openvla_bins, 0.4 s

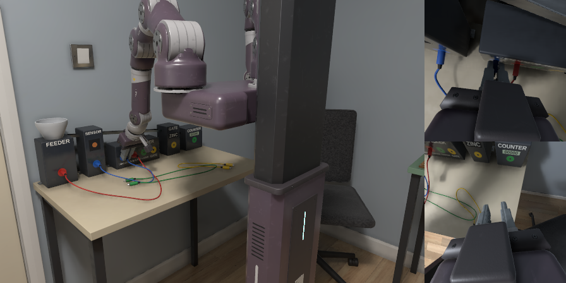R 52 -100 1393, -52 73 45, 42 -24 87, 26. L -353 59 1286, -41 68 61, 71 -18 68, 12. Base. Camera 455, 0 -96 -26

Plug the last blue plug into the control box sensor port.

127 128 129 128 128 128 71 134 131 123 128 128 128 0 128 128 128
